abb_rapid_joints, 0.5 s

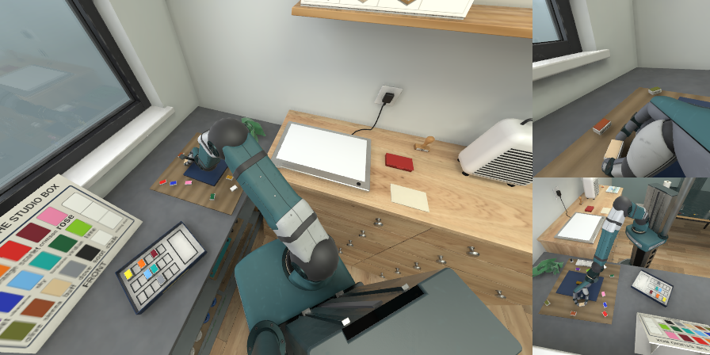R joints -21 53 93 -25 62, 717 295 24, 30 69 -66, 91 -40 0, 15, tips 15 26 124, 15 68 125, 6 43 72. Torso joints 568. Base. Camera 8 146 710, 54 -22 -81, -37 -93 0
MoveAbsJ [-21.2,53.1,93.1,-24.5,62.5], vmax, fine, tool0;
g_MoveTo 14.6;
Set_thumb [15.2,26.3,124.4];
Set_index [15.4,68.4,125.0];
Set_middle [6.2,43.5,71.6];
Set_torso [567.7];
Set_base [0.0,0.0,0.0];

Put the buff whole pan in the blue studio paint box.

MoveAbsJ [-21.2,50.1,94.1,-22.4,62.4], vmax, fine, tool0;
g_MoveTo 0.0;
Set_thumb [15.9,30.8,123.8];
Set_index [15.5,64.6,125.3];
Set_middle [6.2,43.5,68.6];
